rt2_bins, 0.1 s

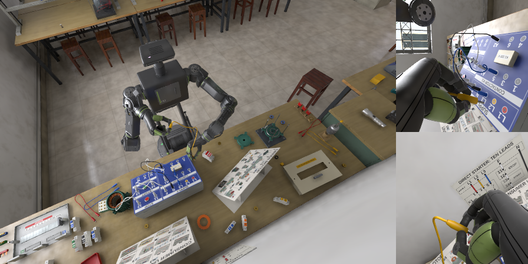R 507 -96 1353, 49 83 -27, 86 -51 2, 0, tips 17 36 106, 19 56 107, 6 45 63, -10 43 56, -22 42 50. L 548 -35 1053, 54 -42 -73, 59 81 -4, 1, tips 13 -39 123, 22 -58 127, 4 -53 124, -13 -49 122, -28 -51 109. Base. Camera 942 -153 2018, -47 19 -86, 44 90 -4

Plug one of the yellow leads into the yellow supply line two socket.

0 123 116 110 125 129 134 254 128 128 128 128 128 128 128 128 128 128 128 128 128 128 128 130 119 128 125 125 126 255 128 128 128 128 128 128 128 128 128 128 128 128 128 128 128 128 128 128
